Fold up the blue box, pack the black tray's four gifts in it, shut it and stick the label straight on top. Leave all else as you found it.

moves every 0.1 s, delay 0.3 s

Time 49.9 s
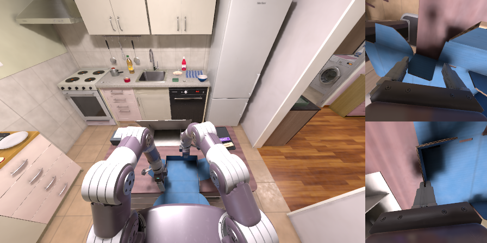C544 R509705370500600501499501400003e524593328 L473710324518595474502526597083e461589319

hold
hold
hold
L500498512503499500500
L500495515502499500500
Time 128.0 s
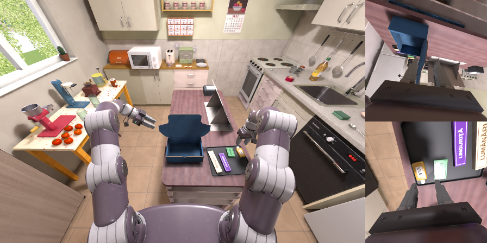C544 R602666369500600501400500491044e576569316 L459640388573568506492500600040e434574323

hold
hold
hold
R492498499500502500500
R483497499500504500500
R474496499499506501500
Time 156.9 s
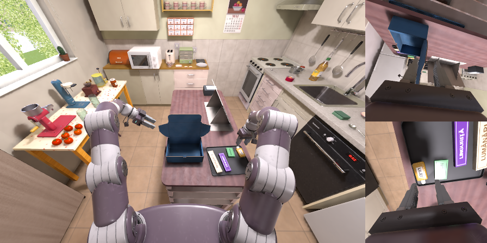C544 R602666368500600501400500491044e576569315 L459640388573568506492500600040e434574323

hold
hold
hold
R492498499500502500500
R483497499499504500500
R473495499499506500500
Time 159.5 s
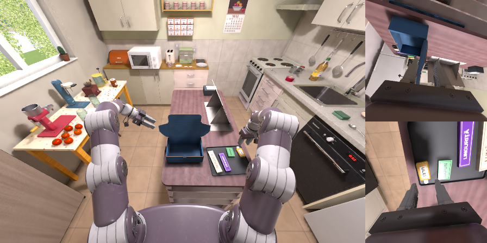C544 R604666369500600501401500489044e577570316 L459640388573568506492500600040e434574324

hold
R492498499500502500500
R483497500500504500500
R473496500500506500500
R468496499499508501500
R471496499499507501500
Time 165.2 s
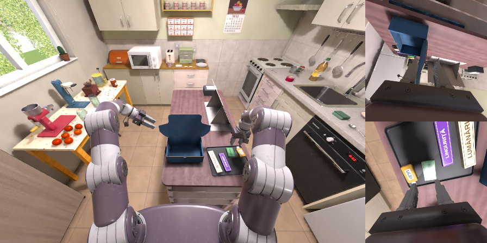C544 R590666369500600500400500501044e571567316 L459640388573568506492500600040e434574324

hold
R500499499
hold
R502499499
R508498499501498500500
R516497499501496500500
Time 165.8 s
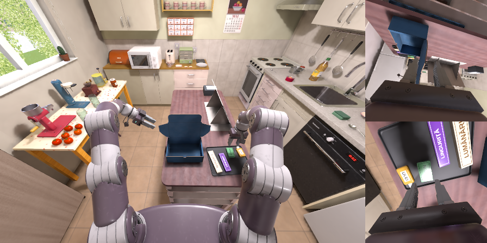C544 R588667369500600499400500503044e569568316 L459640388573568506492500600040e434574324

R526496499501494499500
R531496499501492499500
R529496499501493499500
R523497500501495499500
R513501500
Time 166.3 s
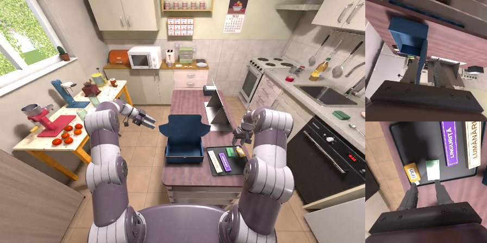C544 R596666369500600501400500496044e573568316 L459640388573568506492500600040e434574323

R503506499500499500500
hold
R500501499
R500499499
hold
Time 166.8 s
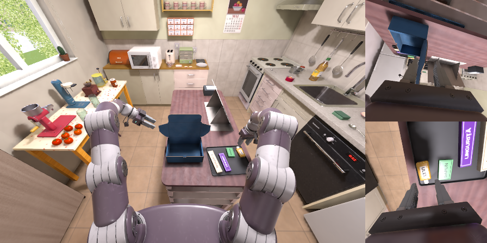C544 R604667369500600501401500489044e578571316 L459640388573568506492500600040e434574323

R498499499
R492498499500502500500
R483497499500504500500
R474495498499506500500
R469494498499508501500
R471495498499507501500
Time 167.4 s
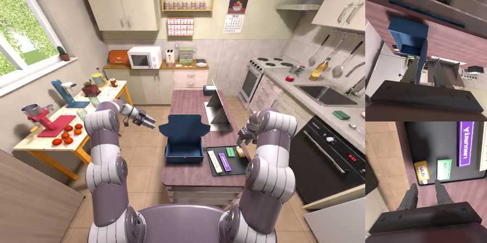C544 R602667369501600501400501491044e577571316 L459640388573568506492500600040e434574323

R477497499499505501500
R487502499500503500500
R496506499
hold
hold
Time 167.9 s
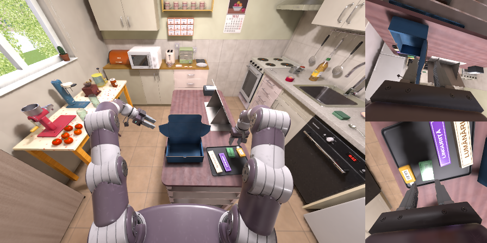C544 R588666369500600500400500502044e570567316 L459640388573568506492500600040e434574324

R500499499
hold
R501499499
R508498499500498500500
R517498499500496500500
R526497498501494500500
R531495499501492500500
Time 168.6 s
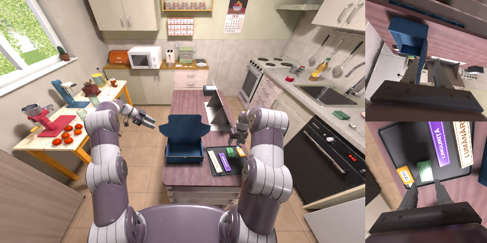C544 R588667369500600500400500503044e569568316 L459640388573568506492500600040e434574323

R529495499501493499500
R523498498501495499500
R513501499501497499500
R504505499
R500504499
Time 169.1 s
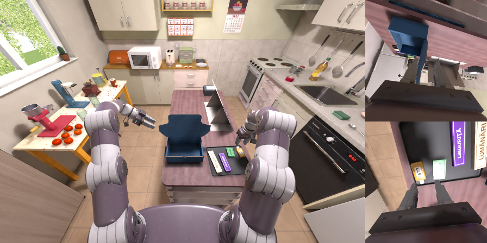C544 R601666369500600501400500492044e576570315 L459640388573568506492500600040e434574324

R499501499
hold
hold
R491498499500502500500
R482497499499504500500
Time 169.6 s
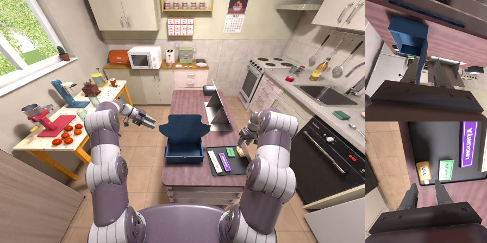C544 R604668369501600501401501489044e578571316 L459640388573568506492500600040e434574323

R473496499499506501500
R468495499499508501500
R470495499499507501500
R477496499500505501500
R487502499500503501500
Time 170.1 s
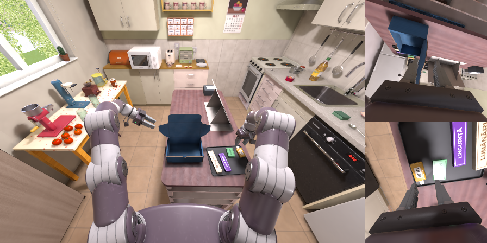C544 R598667369501600501400501494044e574569316 L459640388573568506492500600040e434574323

R496506499500501500500
hold
hold
R500499499
hold
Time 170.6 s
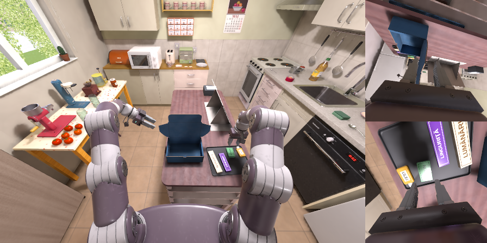C544 R588667369500600500400500503044e569568316 L459640388573568506492500600040e434574324

R501499499
R508499499500498500500
R517497499500496500500
R526496499501494500500
R532496499501492499500
R530496499501493499500
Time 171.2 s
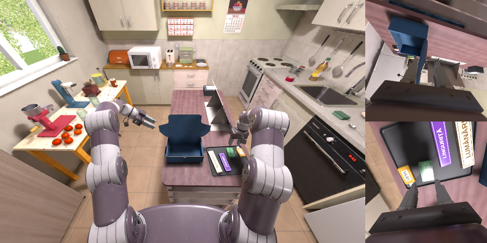C544 R590667369500600500400500501044e570568316 L459640388573568506492500600040e434574323

R523497498501495499500
R512501499501497499500
R503505499
R500504499
hold
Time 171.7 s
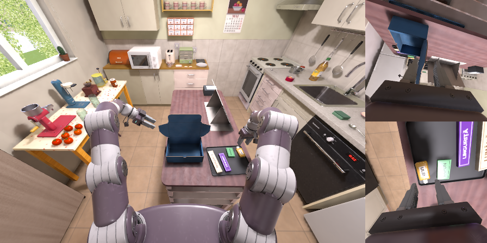C544 R604666369501600501401501489044e577570315 L459640388573568506492500600040e434574323

hold
R491498499500502500500
R482497499500504501500
R473496499499506501500
R469495499499508500500
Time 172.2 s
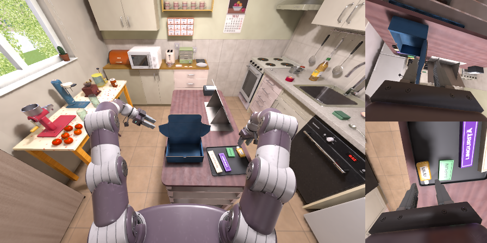C544 R604668369501600501401501489044e578571316 L459640388573568506492500600040e434574323

R471495499499507500500
R477496499499506501500
R488502499
R497506499
hold
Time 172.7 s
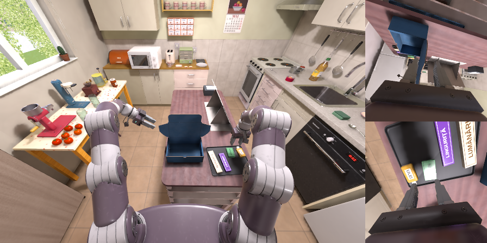C544 R590666369501600500400501501044e571568316 L459640388573568506492500600040e434574324

R500501499
hold
hold
R508498498501498500500
R517497498501496500500
R526496498501494500500
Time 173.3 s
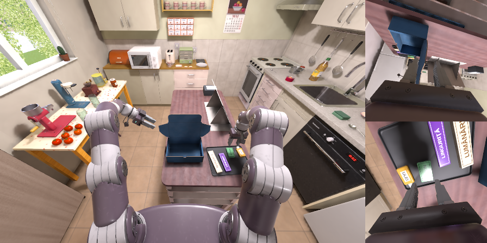C544 R588668369500600499400500503044e569568316 L459640388573568506492500600040e434574323

R531495498501492499500
R529495499501492499500
R522497499501494499500
R512502499
R503505499
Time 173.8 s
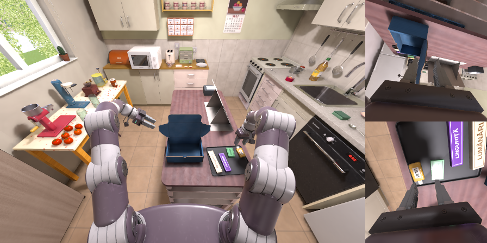C544 R600666368500600501400500492044e574569315 L459640388573568506492500600040e434574323

R500504499
hold
hold
hold
R491498499500502500500
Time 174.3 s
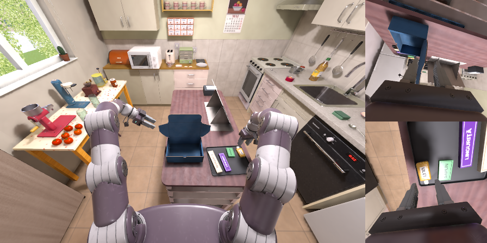C544 R604667368501600502401501489044e578571315 L459640388573568506492500600040e434574323

R482497499499504500500
R474495499499506501500
R469495499499508501500
R471495499499507501500
R477496500500505500500
R488502499500503500500
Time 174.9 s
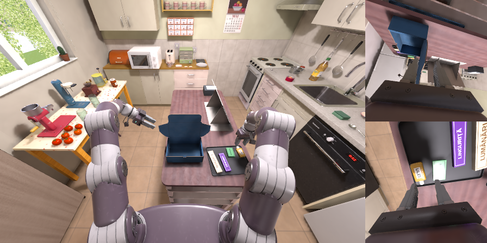C544 R598667369500600501400501494044e574569315 L459640388573568506492500600040e434574323

R496506499
hold
hold
hold
R500499499
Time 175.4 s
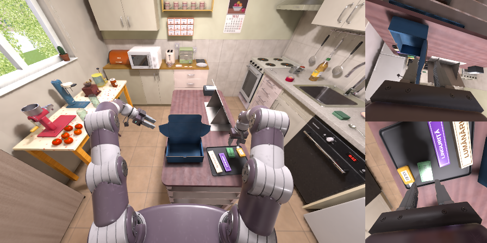C544 R588667369501600500400501503044e569568316 L459640388573568506492500600040e434574324

R501499499
R508498499500498500500
R517497499500496500500
R526497499501494500500
R531496499501493500500
R529496499501493499500
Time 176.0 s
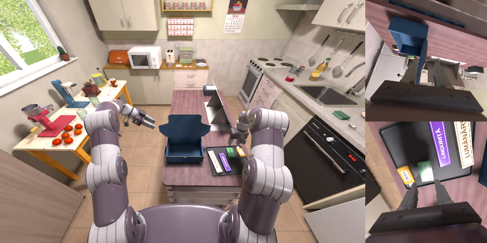C544 R589667369500600500400500501044e570568316 L459640388573568506492500600040e434574323

R523497499501494499500
R513502499
R504505499
R500504499
R499501499
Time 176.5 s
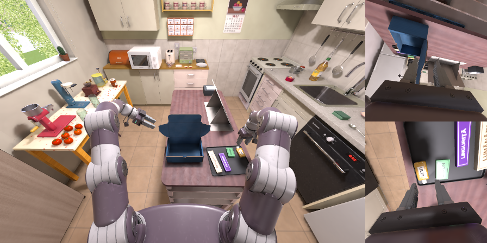C544 R603666369500600501401500490044e577570315 L459640388573568506492500600040e434574324

hold
hold
R491498499500502500500
R482497499500504500500
R473495499499506500500
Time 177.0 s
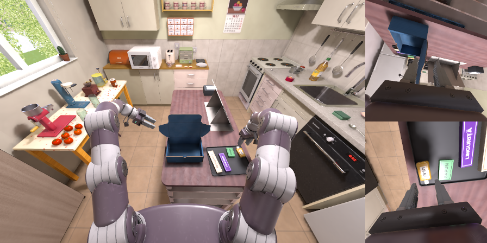C544 R604668369501600501401501489044e578571316 L459640388573568506492500600040e434574323

R468494499499508501500e485490503 Le499502501
R470495499499507501500
R477498498499505501500
R487501499500503501500
R496505499
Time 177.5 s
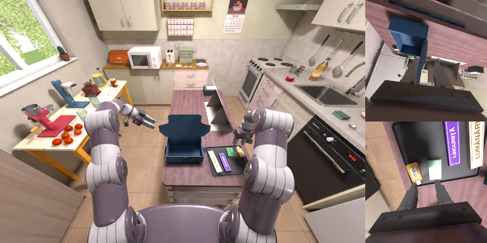C544 R594666369501600500400501498044e572568316 L459640388573568506492500600040e434574324

R500505499500500500500
hold
R500499499
hold
R501499499
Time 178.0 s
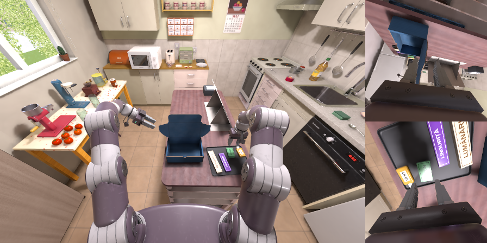C544 R588667369500600500400500503044e569567317 L459640388573568506492500600040e434574324

R508498499500498500500
R517497499501496500500
R526496498501494500500
R532495498501492499500
R530495499501493499500
R523497499501494499500
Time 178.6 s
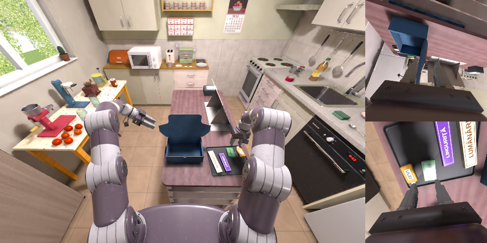C544 R593667369500600500400500499044e571568316 L459640388573568506492500600040e434574323

R512501499
R503505499
R500505499
R499501499500500500500
hold
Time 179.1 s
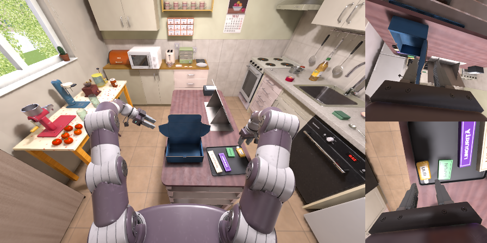C544 R604666369501600501401501489044e578570316 L459640388573568506492500600040e434574324

hold
R492498498500502500500
R483497499500504500500
R473496499499506500500
R468495499499508501500
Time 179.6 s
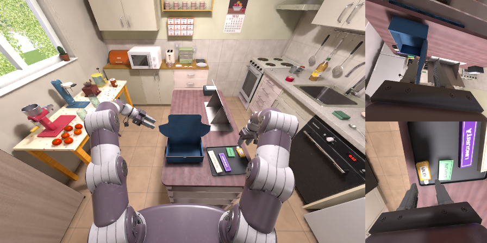C544 R604667369501600501401501489044e578570316 L459640388573568506492500600040e434574323

R470495499499508501500
R477497499499506501500
R487502499
R496506499
R500505499
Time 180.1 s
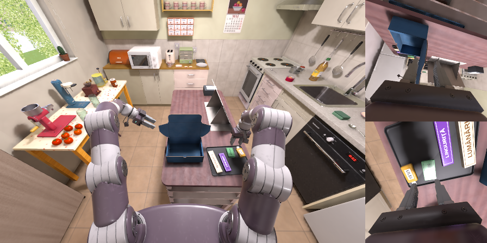C544 R590665369500600500400500501044e571567316 L459640388573568506492500600040e434574323

hold
hold
hold
R508498498501498500500
R517497499501496500500
R527496499501494499500
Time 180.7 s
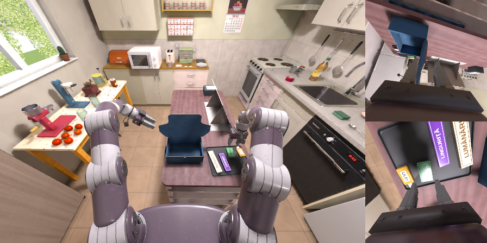C544 R588667369500600499400500503044e569567317 L459640388573568506492500600040e434574323

R532495498501492499500
R529495498501493499500
R522497499501495499500
R512501499500497499500
R504505499
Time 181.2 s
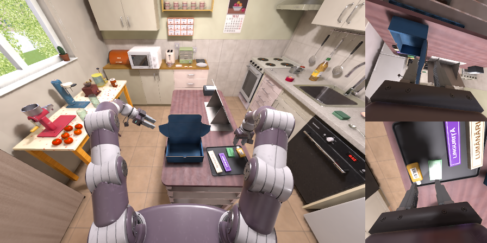C544 R598666369500600501400500494044e575568316 L459640388573568506492500600040e434574323

R500504499500500500500
hold
hold
R492498499500502500500
R482498499500504500500
